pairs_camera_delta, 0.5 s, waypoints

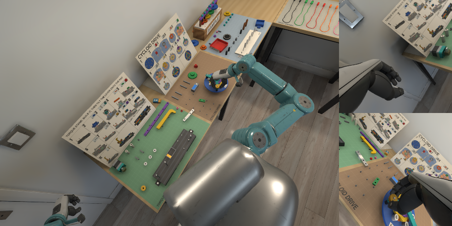R 275 -153 988, 13 48 87, -90 -31 30, 15, tips 13 31 124, 24 61 125, 7 63 125. L -392 392 732, 13 47 87, 63 64 -45, 16, tips 15 -31 125, 24 -63 126, 7 -63 126. Base. Camera 916, -13 -47 -87

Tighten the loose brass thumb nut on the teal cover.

R: position x=+1 y=+0 z=+0 rotation rx=+0.7 ry=+3.1 rz=+5.1 grip=-15 thumb thumb_x=+13 thumb_y=+31 thumb_z=-13 index index_x=-3 index_y=-15 index_z=-6 middle middle_x=-1 middle_y=-16 middle_z=-8 | L: position x=+0 y=+0 z=+0 thumb thumb_x=+0 thumb_y=+1 thumb_z=+0 index index_x=+0 index_y=+0 index_z=+0 middle middle_x=+0 middle_y=+0 middle_z=+0 | base forward=+0 left=+0 turn_left=+0.0
